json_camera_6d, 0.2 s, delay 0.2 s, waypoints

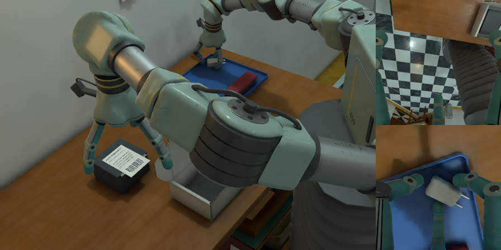R 88 -241 1724, 0 66 75, 100 -1 1, 49, tips 0 -32 146, 28 16 146, -28 16 146. L -108 46 863, 9 76 64, 0 -65 76, 142, tips 0 82 147, 71 -41 147, -71 -41 147. Base. Camera 963, -9 -76 -65
{"right": {"position": [0.088, -0.241, 1.724], "rotation": [-0.017, -0.753, 0.658, 1.000, -0.012, 0.011], "gripper": 0.049, "thumb": [0.000, -0.032, 0.146], "index": [0.028, 0.016, 0.146], "middle": [-0.028, 0.016, 0.146]}, "left": {"position": [-0.108, 0.046, 0.863], "rotation": [-0.996, 0.067, 0.055, -0.002, -0.647, 0.763], "gripper": 0.142, "thumb": [0.000, 0.082, 0.147], "index": [0.071, -0.041, 0.147], "middle": [-0.071, -0.041, 0.147]}, "base": [0.000, 0.000, 0.000]}

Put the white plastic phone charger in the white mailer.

{"right": {"position": [0.088, -0.241, 1.724], "rotation": [-0.016, -0.755, 0.656, 1.000, -0.009, 0.014], "gripper": 0.036, "thumb": [0.000, -0.024, 0.145], "index": [0.019, 0.011, 0.144], "middle": [-0.019, 0.011, 0.144]}, "left": {"position": [-0.108, 0.045, 0.863], "rotation": [-0.996, 0.066, 0.054, -0.001, -0.648, 0.762], "gripper": 0.142, "thumb": [0.000, 0.082, 0.147], "index": [0.071, -0.041, 0.147], "middle": [-0.071, -0.041, 0.147]}, "base": [0.000, 0.000, 0.001]}
